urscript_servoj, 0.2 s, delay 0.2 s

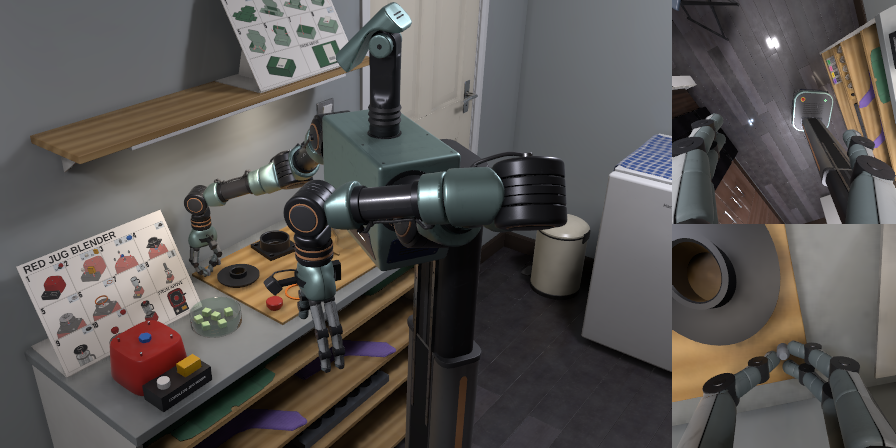R joints 0 54 56 59 -70 -46, 345 -662 28, 0 0 -100, 95 30 0, 4, tips 0 -13 145, 12 12 147, -12 5 147. L joints 13 121 139 -59 77 -48, 314 325 445, 0 0 -100, 0 -100 0, 126, tips 0 75 145, 12 -74 147, -12 -74 147. Torso joints 882. Base. Camera 612 1251 1158, -30 -83 -46, -94 35 -2
servoj([-0.0031, 0.9428, 0.9737, 1.0290, -1.2275, -0.8060]) # right
rq_move(246) # right
set_thumb([0.000, -0.013, 0.145]) # right
set_index([0.012, 0.012, 0.147]) # right
set_middle([-0.012, 0.005, 0.147]) # right
servoj([0.2205, 2.1120, 2.4223, -1.0361, 1.3356, -0.8456]) # left
rq_move(0) # left
set_thumb([0.000, 0.075, 0.145]) # left
set_index([0.012, -0.074, 0.147]) # left
set_middle([-0.012, -0.074, 0.147]) # left
set_torso([0.882])
set_base([0.000, 0.000, 0.0000])

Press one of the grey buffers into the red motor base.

servoj([-0.1208, 1.0103, 1.1326, 1.0939, -1.2233, -0.7010]) # right
rq_move(255) # right
set_thumb([0.000, -0.008, 0.144]) # right
set_index([0.012, 0.005, 0.145]) # right
set_middle([-0.012, 0.006, 0.146]) # right
servoj([0.2245, 2.1044, 2.4240, -1.0395, 1.3424, -0.8417]) # left
set_base([0.000, 0.000, 0.0001])
